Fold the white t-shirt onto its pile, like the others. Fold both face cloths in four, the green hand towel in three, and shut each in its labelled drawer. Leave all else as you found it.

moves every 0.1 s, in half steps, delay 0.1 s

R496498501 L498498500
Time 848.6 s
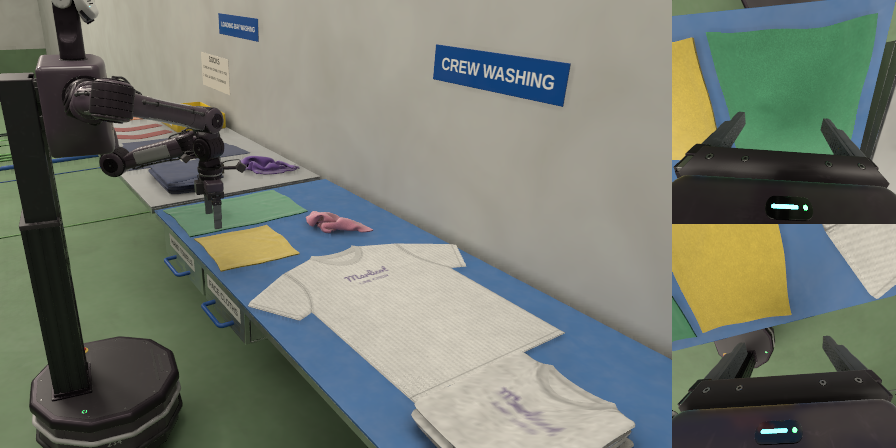C523 R415659634500600500540500408110e373562580 L393678734500600500460500592110e306649742

B500499500
B500496500
B500492501
B501489502
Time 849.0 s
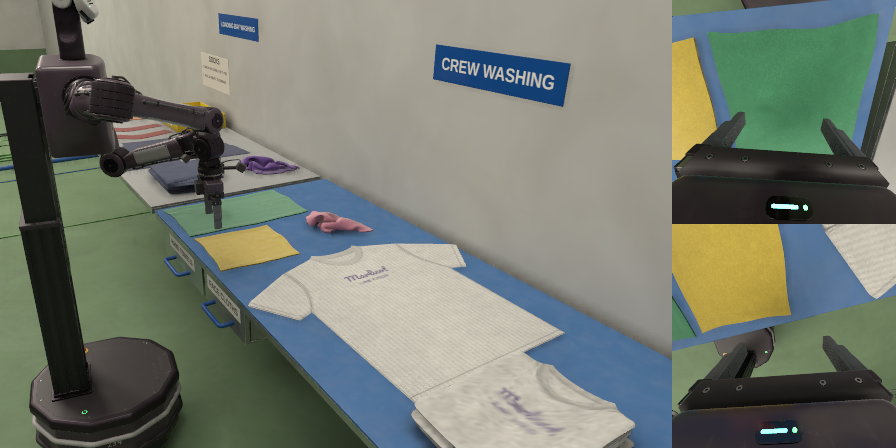C523 R415659634500600500540500408110e373562580 L393678733500600500460500592110e307649742

B501485502
L498500500 B501481502
B501477503
B501474503
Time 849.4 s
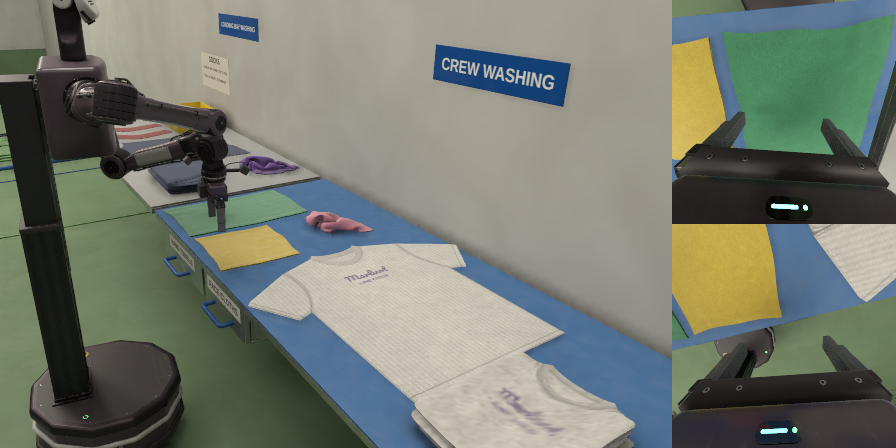C523 R419659628500600500541500409110e377562574 L397678727500600500459500591110e310649736

B501471503
B501468504
B501465504
B501462504
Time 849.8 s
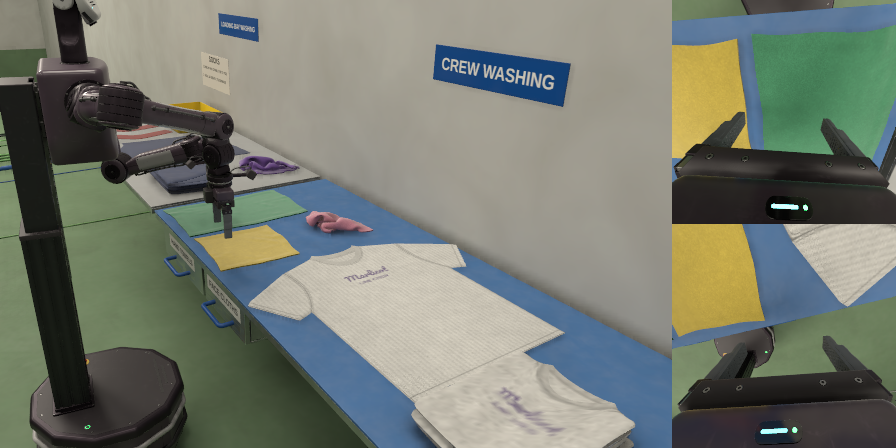C523 R426659617500600500542500409110e383562564 L402678716500600500458500591110e315649725

B502459505
B502456506
B502453506
B502451505
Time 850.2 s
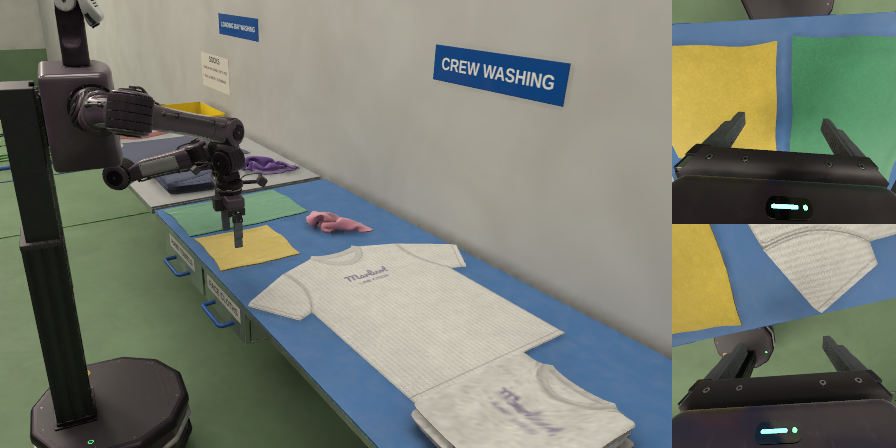C523 R435659602500600500543500410110e393562549 L410678701500600500457500590110e322649709

B502449506
B502447506
B502445507
B502444507
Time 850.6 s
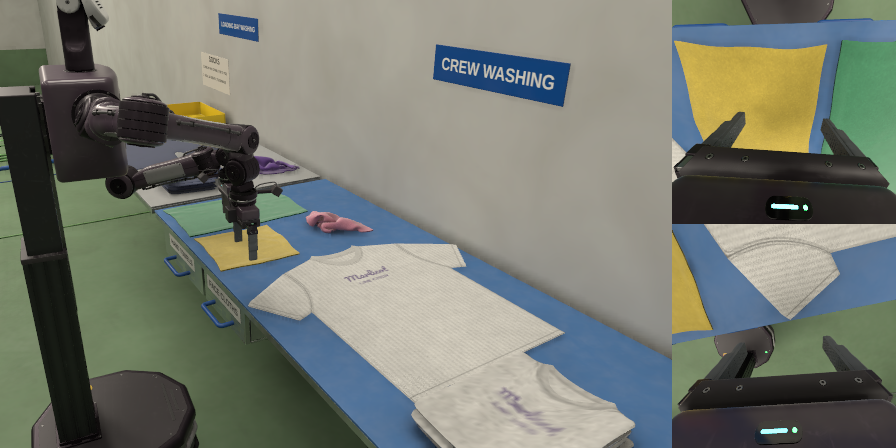C523 R447659584500600500545500411110e406562530 L420678682500600500455500589110e332649689

B503443507
B503442507
B503440507
B502440507
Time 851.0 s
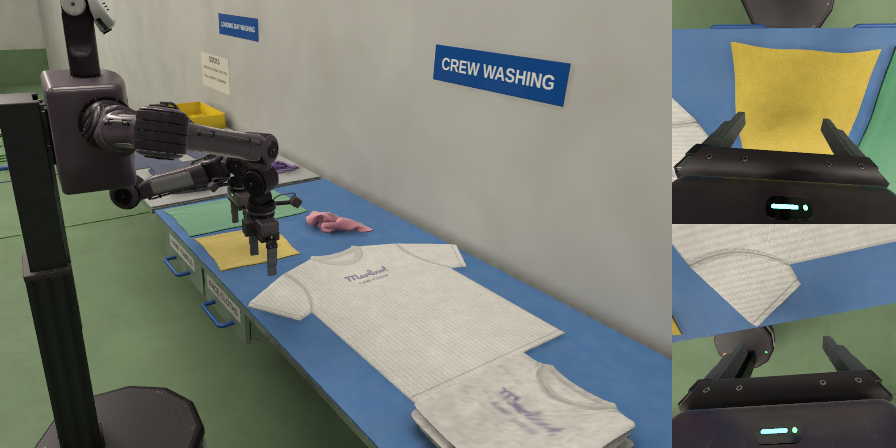C523 R463659561500600500547500412110e425562504 L433678659500600500453500588110e346649661

B502440507
B503440507
B503439507
B503439507
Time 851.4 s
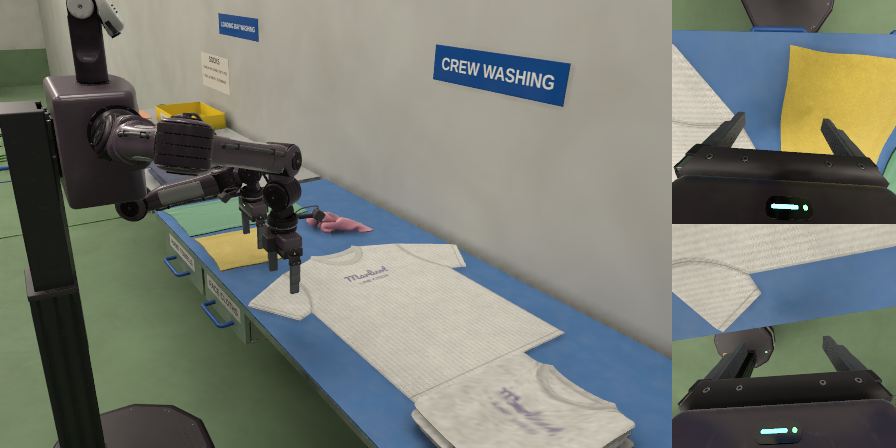C523 R477659541500600500549500413110e441562483 L446678637500600500451500587110e359649637

B502440507
B502441507
B502442507
B503444507
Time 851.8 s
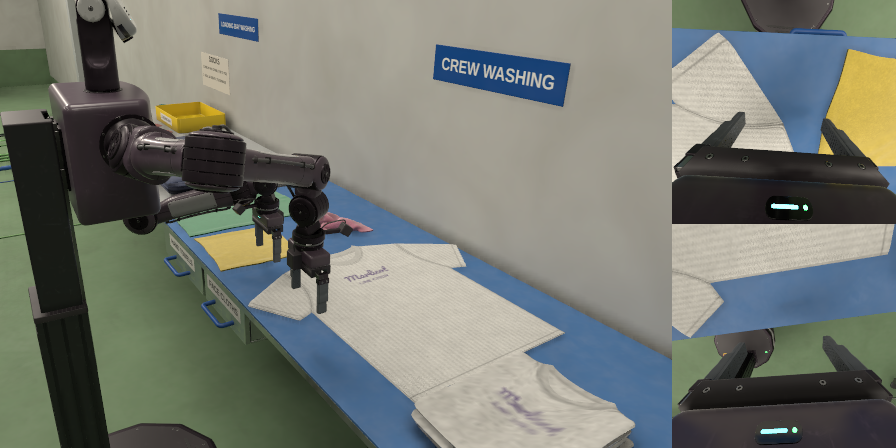C523 R491659523500600500551500414110e453562467 L457678619500600500449500586110e368649620

B503445507
B502446506
B502448506
B502451506
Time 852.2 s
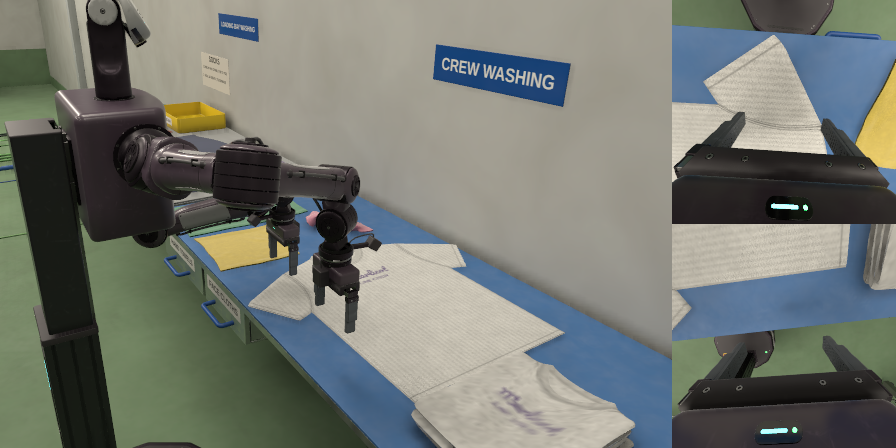C523 R507659503500600500553500415110e473562444 L471678599500600500447500585110e384649595

B502453506
B502455505
B502457505
B502460505
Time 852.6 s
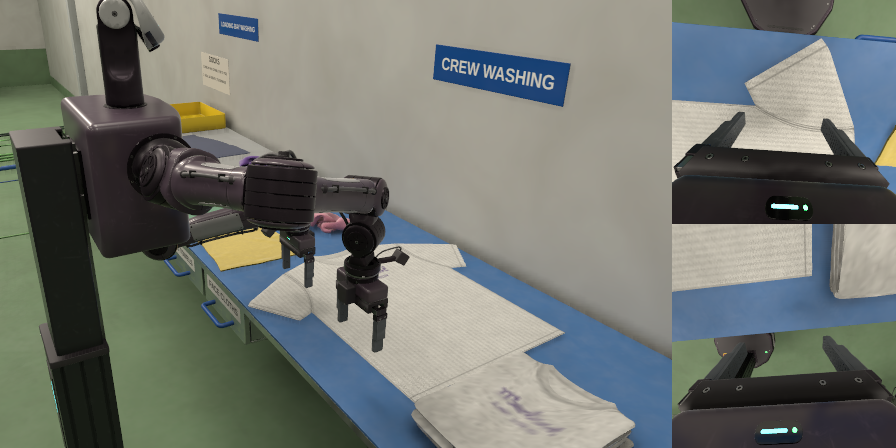C523 R517659490500600500554500416110e483562432 L480678585500600500446500584110e392649582

B501463505
B501467504
B501470503
B501473503
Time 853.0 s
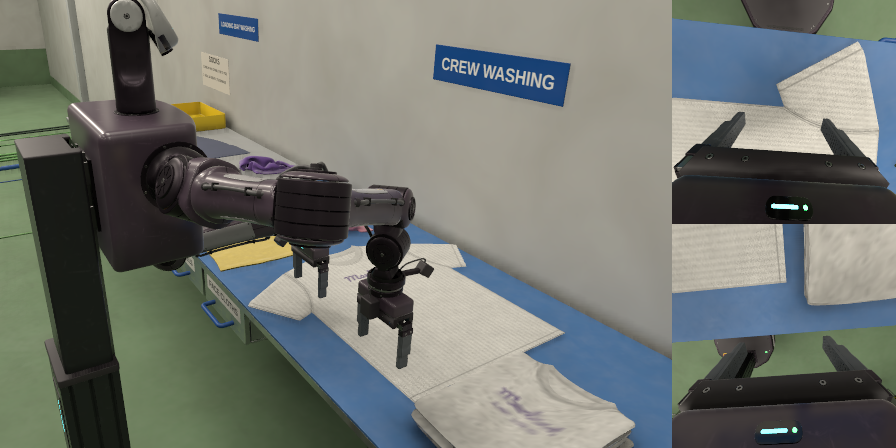C523 R528659477500600500555500417110e496562417 L489678572500600500445500583110e402649565

B501476503
B501480503
B501484502
B501487501
